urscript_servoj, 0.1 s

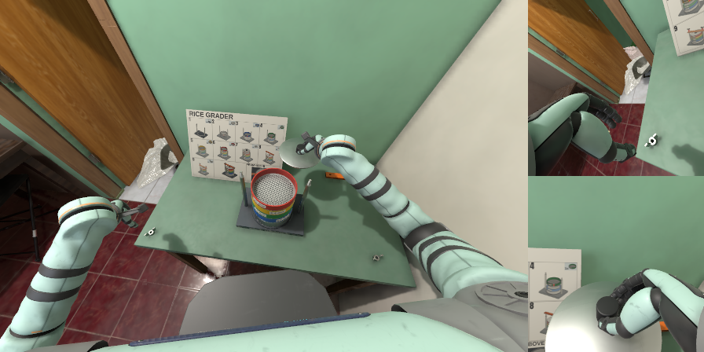R joints 29 38 -25 114 41 -90 123, 541 -191 235, 41 49 -77, 77 -64 0, 24, tips 12 19 104, 17 57 105, 3 55 105. L joints -3 38 0 133 53 -123 97, 354 369 167, 0 0 -100, -79 -61 0, 36, tips 13 -15 105, 17 -63 105, 4 -64 105. Torso joints 329. Base. Head -5 49. Camera 93 -7 672, 61 -6 -79, -9 -100 0
servoj([0.5045, 0.6582, -0.4294, 1.9863, 0.7190, -1.5790, 2.1490]) # right
rq_move(178) # right
set_thumb([0.012, 0.019, 0.104]) # right
set_index([0.017, 0.057, 0.105]) # right
set_middle([0.003, 0.055, 0.105]) # right
servoj([-0.0500, 0.6567, -0.0016, 2.3275, 0.9192, -2.1417, 1.6857]) # left
rq_move(141) # left
set_thumb([0.013, -0.015, 0.105]) # left
set_index([0.017, -0.063, 0.105]) # left
set_middle([0.004, -0.064, 0.105]) # left
set_torso([0.329])
set_base([0.000, 0.000, 0.0000])
set_head([-0.0949, 0.8638])

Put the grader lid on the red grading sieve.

servoj([0.5120, 0.5922, -0.4660, 2.0882, 0.7350, -1.7191, 2.2157]) # right
rq_move(225) # right
set_thumb([0.015, 0.040, 0.098]) # right
set_index([0.017, 0.043, 0.101]) # right
set_middle([0.004, 0.050, 0.103]) # right
servoj([-0.0510, 0.6568, -0.0013, 2.3284, 0.9190, -2.1412, 1.6856]) # left
rq_move(142) # left
set_thumb([0.013, -0.015, 0.104]) # left
set_base([0.000, 0.000, 0.0005])
